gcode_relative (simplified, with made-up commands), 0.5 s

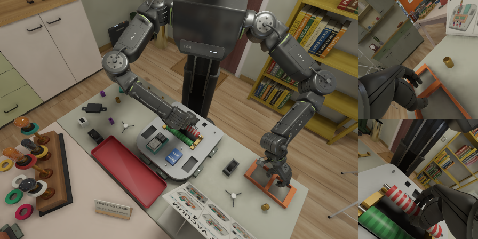R 358 10 88, -1 0 -100, -91 41 1, 23, tips 13 20 104, 20 56 105, 5 55 106, -8 34 48, -18 35 44. L 498 427 60, 0 0 -100, -48 -88 0, 32, tips 13 -17 104, 20 -61 105, 5 -61 105, -8 -34 56, -18 -33 50. Base. Camera 835 73 813, -56 -12 -82, -26 96 4

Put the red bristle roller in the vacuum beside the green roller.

T1 G91 G1 X0.5 Y-0.2 Z-3.5 A0.0 B0.0 C0.0 S7.7
T1 M100 (thumb) -1.1 0.7 0.0
T1 M100 (little) -0.3 1.0 -1.0
T2 G91 G1 X0.0 Y0.0 Z0.0 A0.0 B0.0 C0.0 S31.8
